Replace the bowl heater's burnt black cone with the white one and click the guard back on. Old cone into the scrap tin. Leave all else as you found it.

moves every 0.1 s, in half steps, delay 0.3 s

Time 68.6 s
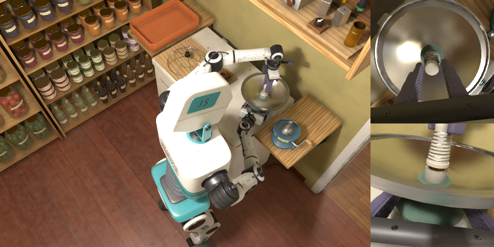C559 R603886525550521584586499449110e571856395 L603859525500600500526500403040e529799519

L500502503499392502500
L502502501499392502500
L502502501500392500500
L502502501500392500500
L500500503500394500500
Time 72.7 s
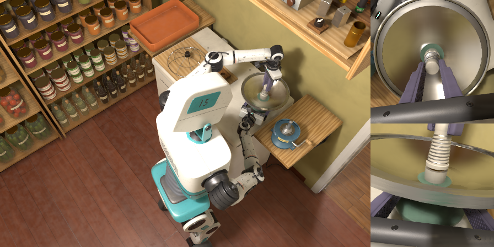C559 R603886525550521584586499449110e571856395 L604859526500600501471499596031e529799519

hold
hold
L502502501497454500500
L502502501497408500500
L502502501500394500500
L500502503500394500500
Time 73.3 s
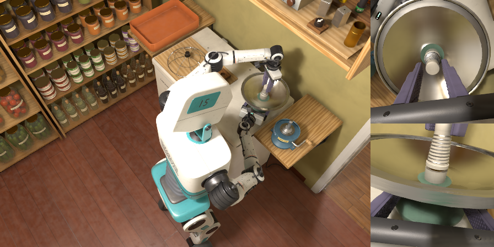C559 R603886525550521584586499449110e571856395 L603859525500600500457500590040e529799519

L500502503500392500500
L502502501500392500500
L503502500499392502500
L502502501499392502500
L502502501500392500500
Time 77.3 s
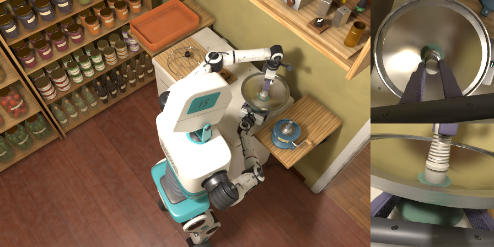C559 R603886525550521584586499449110e571857395 L603860526500600500451500413029e529799519

L503502500500608500500
L503502500500608500500
L503502500500608500500
L503502500500608500500
L501502498500608500500
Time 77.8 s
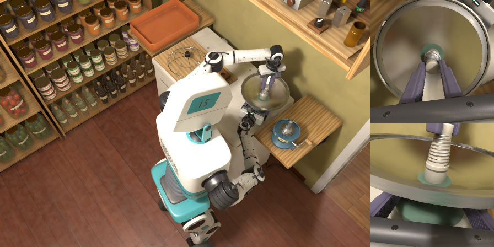C559 R603886525550521584586499449110e571857395 L603860526500600500400500497029e529799519

L501502498500608500500
L501502498500608500500
L500502500500600500511
L500502500500562500500
L500502500500522500500
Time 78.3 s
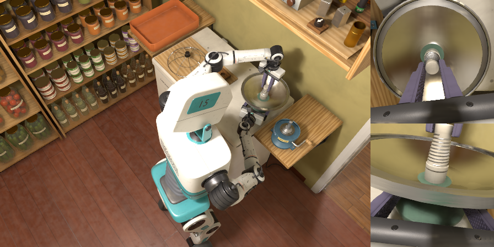C559 R603886525550521584586499449110e571857395 L604860526500600501445500584029e529799519

hold
hold
hold
hold
hold
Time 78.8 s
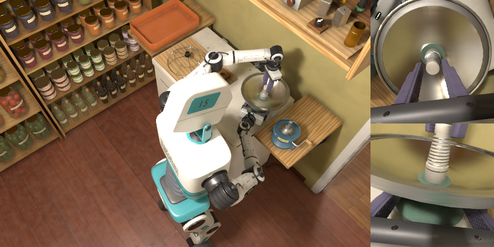C559 R603886525550521584586499449110e571857395 L603860525501600501470500596040e529800520

L502502501499454502500
L502502501499410502500
L502502501500394500500
L500502503500392500500
L500502503500392500500
L502502501500392500500
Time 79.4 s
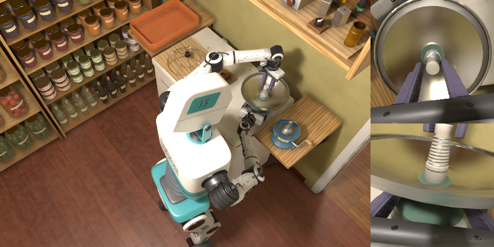C559 R603886525550521584586499449110e571857395 L604860525500600500425500567040e529800519

L502502501500392500500
L502502501500392500500
L502502501498392499500
L502502501498392499500
L500502503500394500500
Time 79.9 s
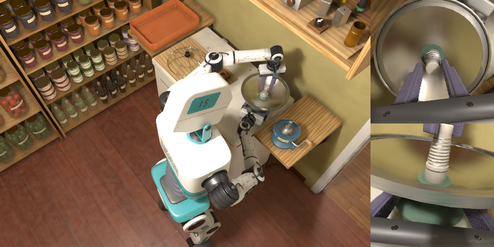C559 R603886525550521584586499449110e571857395 L604860525500600501404500470040e529800519

L500502503500394500500e499494502
L500502500500392500500
L502502501500392500500
L502502501500392500500
L502502501498392499500
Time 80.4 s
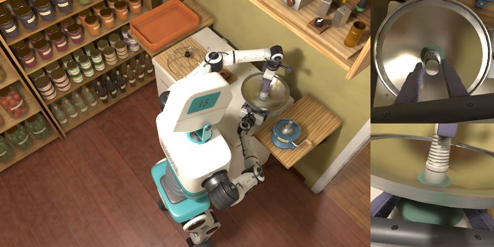C559 R603886525550521584586499449110e571856395 L603860525500600501475501403040e529799519

L502502501498392499500
L502502501499392502500
L502502501499394502500
L502502501500394500500
L500502503500392500500
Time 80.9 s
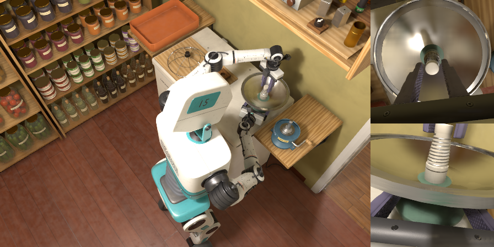C559 R603886525550521584586499449110e571856395 L604860525500600500570500429040e529799519

L500502503500392500500
L500502503500392500500
L502502501499400502460
L500502500499438502500
L500502500500478500500
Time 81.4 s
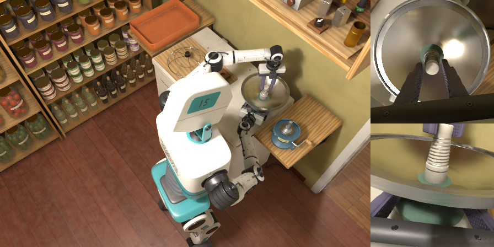C559 R603886525550521584586499449110e571856395 L604860526501600500597499523040e529800520

hold
hold
hold
L502502501500508500500
L502502501500548500500
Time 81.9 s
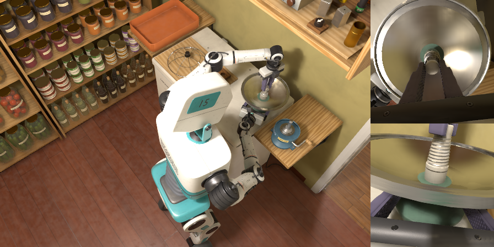C559 R603886525550521584586499449110e571856395 L603860525500600500587499549029e529800520

L502502501500590500500
L502502501500606500500
L502502501500610500500
L502502501500610500500
L502502501500610500500
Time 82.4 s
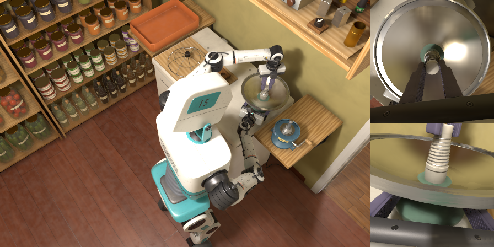C559 R603886525550521584586499449110e571856395 L603860525500600500600500495029e529800519

L503502502500610500500
L503502502500612500500
L503502502500612500500
L503502502500610500500
L503502502501610498500
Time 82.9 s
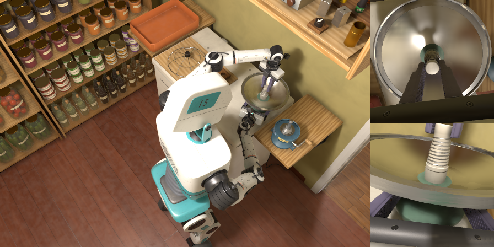C559 R603886525550521584586499449110e571856395 L603860525500600500545500411029e529800519

L503502500501610498500
L503502500500610500500
L503502500500612500500
L503502500500612500500
L503502500500610500500
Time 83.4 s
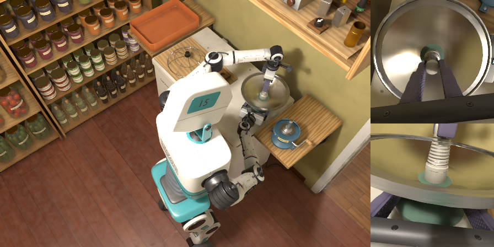C559 R603886525550521584586499449110e571856395 L603860526500600500446500416029e529800519

L503502500498610499500
L503502500498604499500
L503502500500566500500
L502504501500528500500
hold
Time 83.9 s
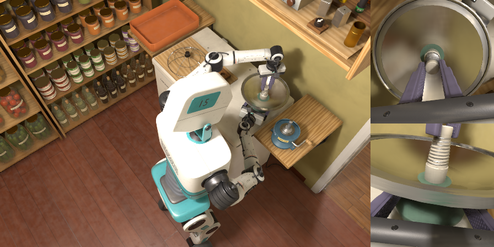C559 R603886525550521584586499449110e571856395 L603860525500600500400500501030e529800519

hold
L502504501500506500515
hold
hold
hold
L500500503500502500522
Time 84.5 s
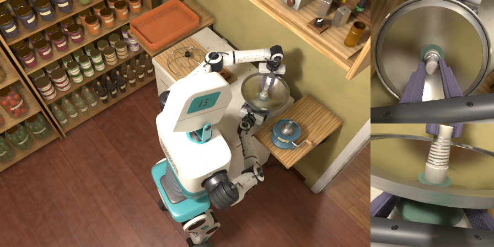C559 R603886525550521584586499449110e571856395 L603860525500600500401500511029e529800519

L500488503500498500500
L500472503500494500500
L496454505500486497500
L487444510501476496500
L464458525500462493500
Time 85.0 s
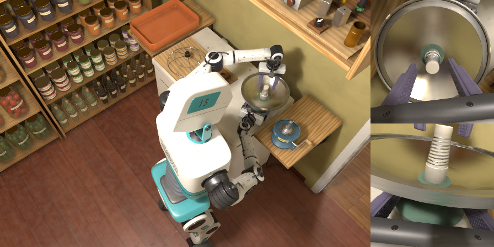C559 R603886525550521584586499449110e571856395 L603857525500600500401500511066e529798519

L441480539500448487500
L426494549500438483500e387502568
L418498554502434481500
L415498554502432481500
L415498557502432481500
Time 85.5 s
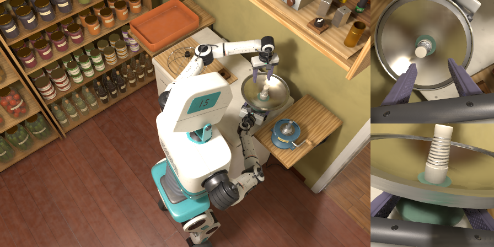C559 R603886525550521584586499449110e571856395 L591848533510599504405511471066e511795531

L415500557502432481500
L414500556502432481500
L413500557502434481500
L414502558501434478500
L414504558501436476500
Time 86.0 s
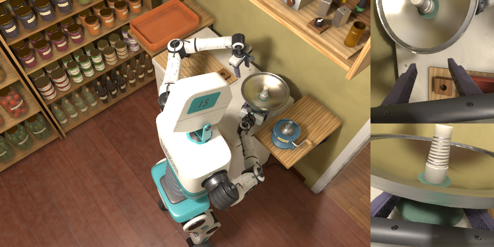C559 R603886525550521584586499449110e571856395 L567847548523596518446528421066e478799539

L414508558502440474500
L416514560504442471500
L417518558504444468500
L415520557505448466500
Re498502499 L414522558506448465500e403512443
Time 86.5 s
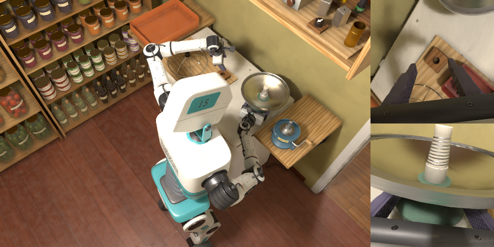C559 R603886525550521584586499449110e571856395 L543848564531588537507536407066e448802534

L416522560507448463500
L416522560507450463500
L413522557506450465500
Re498502499 L411520556507450463500e449518445
L415520554506450465500e459524452
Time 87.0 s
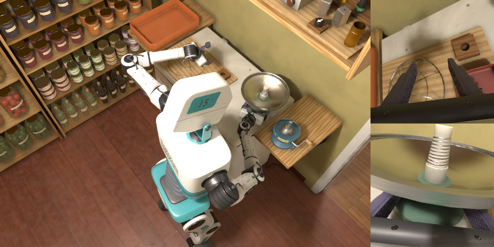C559 R603886525550521584586499449110e571856395 L519854579535573559562529427066e423805518

Re502498501 L423520550507454468500e471530461
L440526540506462472500
L460532527505470476500
L476532515502480484500
L492524507502488491500
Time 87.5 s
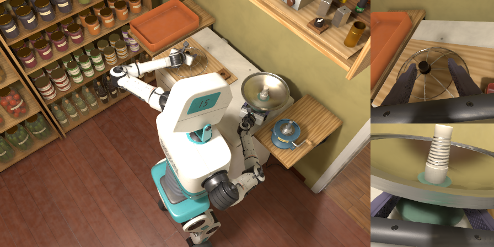C559 R603886525550521584586499449110e571856395 L497859592527558577592507462066e413811506

L500514503501494496500
hold
hold
hold
L503506510
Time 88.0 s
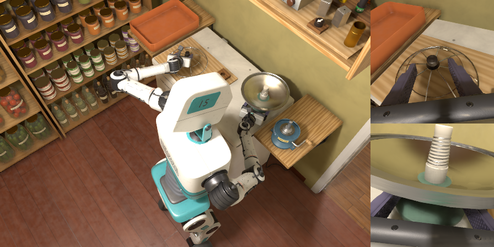C559 R603886525550521584586499449110e571856395 L494865594524554581596499472066e413815505

L507512518
L508516526
L510518530
L509522532499500502500
L512520531499500502484
L510518527
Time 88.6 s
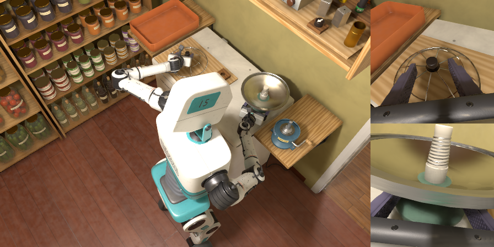C559 R603886525550521584586499449110e571856395 L495867598523554581596499472066e416815509

L507512520
L502508511
hold
L502502501502502501500
L502502501502502501460
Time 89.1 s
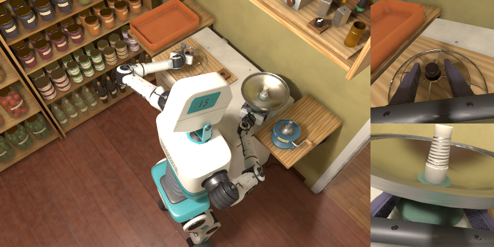C559 R603886525550521584586499449110e571856395 L498871605523555580596500472050e420814514

L502502501500500500460
L502502501500500500472
hold
L502498501
L503486500
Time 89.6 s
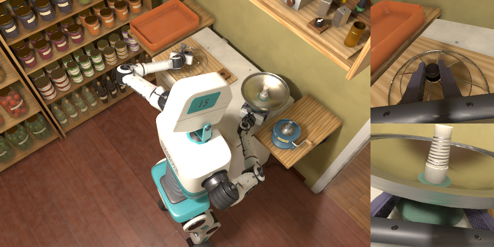C559 R603886525550521584586499449110e571856395 L498871605523554581596501472027e420814514

L507468498
L511440496
L513414492e496498495
L518402489
L526400485500502500500
